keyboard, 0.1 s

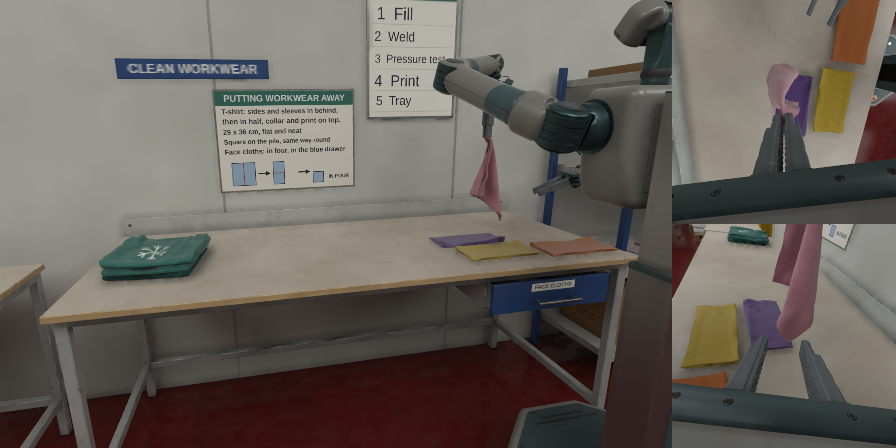R 811 290 1635, -89 44 10, 11 0 99, 46. L 599 61 1666, 0 100 0, 43 0 -91, 4. Base. Camera 1285, 0 24 97, 100 2 0

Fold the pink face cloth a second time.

-
